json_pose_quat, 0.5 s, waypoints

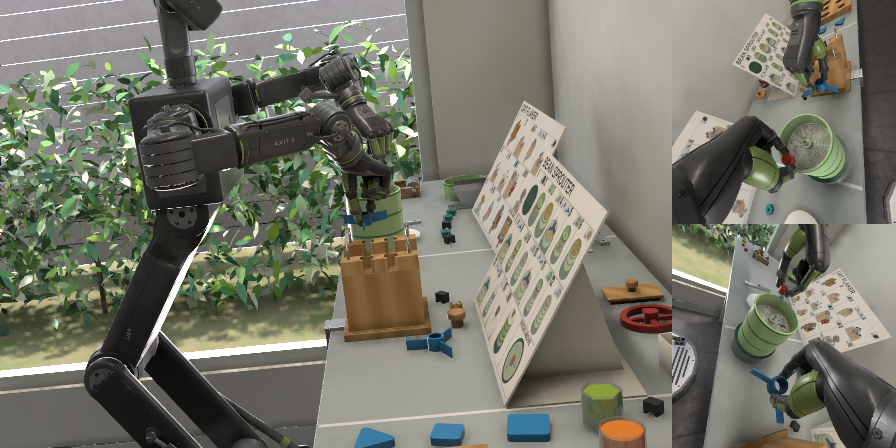R 398 -272 162, -1 1 -100, 51 86 0, 13, tips 15 25 125, 15 63 126, 7 45 63, -10 43 56, -22 42 51. L 410 -77 207, -1 0 -100, -63 78 1, 5, tips 16 -33 124, 16 -61 124, 7 -45 63, -10 -43 56, -22 -42 50. Base. Camera 487 -1898 583, -9 96 -26, 99 6 -13
{"right": {"position": [0.398, -0.272, 0.162], "rotation": [0.004, -0.266, -0.964, -0.003], "gripper": 0.013, "thumb": [0.015, 0.025, 0.125], "index": [0.015, 0.063, 0.126], "middle": [0.007, 0.045, 0.063], "ring": [-0.010, 0.043, 0.056], "little": [-0.022, 0.042, 0.051]}, "left": {"position": [0.410, -0.077, 0.207], "rotation": [0.006, 0.335, -0.942, -0.004], "gripper": 0.005, "thumb": [0.016, -0.033, 0.124], "index": [0.016, -0.061, 0.124], "middle": [0.007, -0.045, 0.063], "ring": [-0.010, -0.043, 0.056], "little": [-0.022, -0.042, 0.050]}, "base": [0.000, 0.000, 0.000]}

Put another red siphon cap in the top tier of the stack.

{"right": {"position": [0.398, -0.273, 0.163], "rotation": [0.001, -0.261, -0.965, -0.002], "gripper": 0.000, "thumb": [0.017, 0.038, 0.122], "index": [0.017, 0.050, 0.122], "middle": [0.007, 0.045, 0.062], "little": [-0.021, 0.041, 0.051]}, "left": {"position": [0.412, -0.124, 0.200], "rotation": [0.005, 0.339, -0.941, -0.001], "gripper": 0.000, "thumb": [0.017, -0.042, 0.122], "index": [0.017, -0.052, 0.122], "middle": [0.007, -0.045, 0.062], "little": [-0.021, -0.042, 0.050]}}
